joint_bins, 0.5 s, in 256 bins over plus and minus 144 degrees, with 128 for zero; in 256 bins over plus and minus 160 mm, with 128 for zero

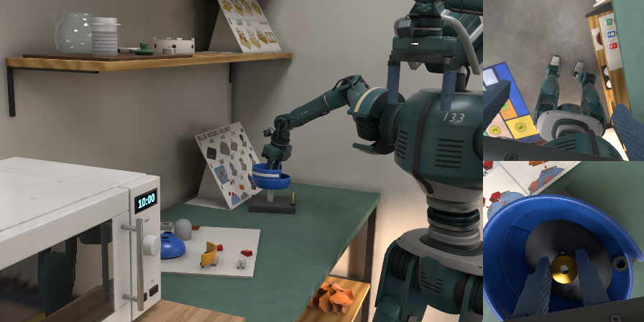R joints 72 132 -113 69 -66 46 11, -64 -789 124, 5 -27 -96, -99 -15 -1, 27. L joints 153 30 -111 97 -36 99 -119, 333 117 508, 0 0 -100, 0 -100 0, 110. Torso joints 492. Base. Camera 1262 796 619, -59 -78 -21, -80 60 2

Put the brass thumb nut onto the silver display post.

130 127 125 126 128 127 127 1 128 128 128 128 128 128 128 255 128 128 128 128
